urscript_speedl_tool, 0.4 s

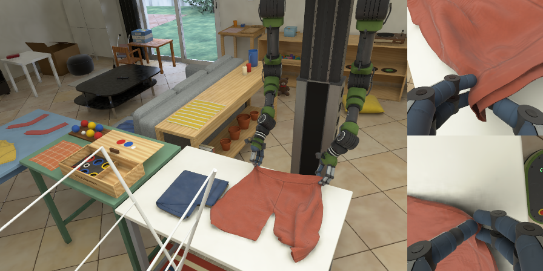R 187 1017 1328, -12 97 -20, 64 23 73, 0, tips 0 -6 141, 12 7 144, -12 6 145. L 472 1007 1138, -41 75 -51, -34 39 85, 0, tips 0 5 142, 12 -7 144, -12 -6 144. Base. Camera 1852, -5 52 85, 100 9 0

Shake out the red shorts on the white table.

speedl(in_tool([0.004, 0.030, 0.014, -0.02, 0.01, -0.01]), a=5) # right
rq_move(255) # right
set_thumb([0.000, 0.000, 0.000]) # right
set_index([0.000, 0.000, 0.000]) # right
set_middle([0.000, 0.000, 0.000]) # right
speedl(in_tool([-0.025, 0.021, -0.002, -0.01, -0.02, 0.00]), a=5) # left
rq_move(255) # left
set_thumb([0.000, 0.000, 0.000]) # left
set_index([0.000, 0.000, 0.000]) # left
set_middle([0.000, 0.000, 0.000]) # left
set_base([0.000, 0.000, 0.000])
